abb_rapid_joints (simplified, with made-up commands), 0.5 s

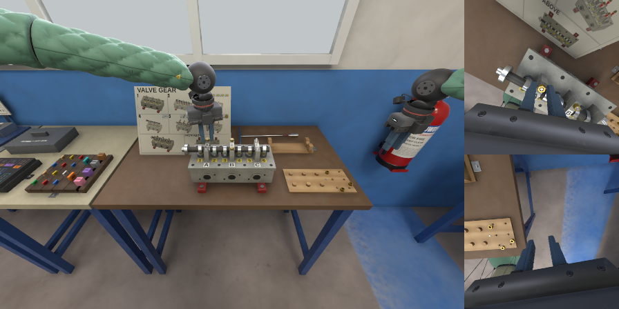R joints -23 115 13 110 108 -71 17, 652 -563 152, 0 0 -100, 14 -99 0, 28. L joints 118 35 -117 113 -72 72 89, 690 88 163, 0 0 -100, 33 -94 0, 21. Torso joints 562. Base. Head 0 39. Camera 147 -3 532, 77 0 -64, 0 -100 0
T_ROB_R: MoveAbsJ [-23.2,114.8,13.2,110.1,107.7,-71.4,17.0], v10, fine, tool0;
T_ROB_R: g_MoveTo 27.8;
T_ROB_L: MoveAbsJ [118.3,35.5,-117.2,113.5,-72.3,72.4,89.0], v10, fine, tool0;
T_ROB_L: g_MoveTo 21.0;
Set_torso [562.1];
Set_base [0.0,0.0,0.0];
Set_head [0.0,39.0];

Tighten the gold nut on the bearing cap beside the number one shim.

T_ROB_L: MoveAbsJ [123.3,33.2,-123.4,113.5,-68.8,67.6,143.3], v50, fine, tool0;
Set_base [0.0,-0.1,0.0];
